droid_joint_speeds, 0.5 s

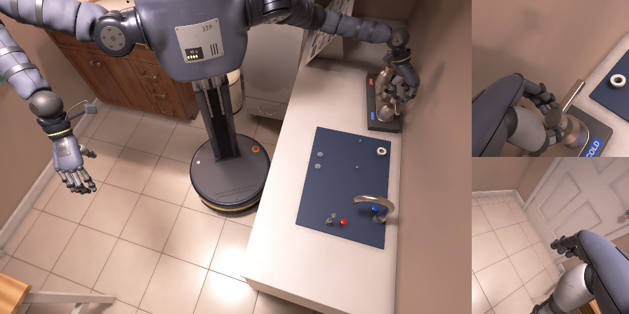R joints 22 122 -52 138 51 -23 61, 351 -409 323, 0 0 -100, 100 0 0, 96, tips 15 -12 123, 21 106 124, 4 106 125, -13 107 122, -28 104 102. L joints -40 37 60 82 74 -55 -17, 221 704 154, 13 -16 -98, -81 -59 -2, 24, tips 15 -27 124, 24 -67 126, 6 -66 125, -10 -42 56, -22 -41 51. Torso joints 834. Base. Camera 800 0 1011, -49 3 -87, 21 97 -8

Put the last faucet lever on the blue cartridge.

[0.00, 0.00, 0.00, 0.00, 0.00, 0.00, 0.00, 0.00, 0.000, 0.000, 0.000, 0.000, 0.000, 0.000, 0.000, 0.000, 0.000, 0.000, 0.000, 0.000, 0.000, 0.000, 0.000, 0.03, -0.01, -0.03, -0.04, 0.00, 0.03, -0.04, 0.90, 0.000, 0.000, 0.000, 0.000, 0.000, 0.000, 0.000, 0.000, 0.000, 0.000, 0.000, 0.000, 0.000, 0.000, 0.000, 0.000, 0.000, 0.000, 0.000]
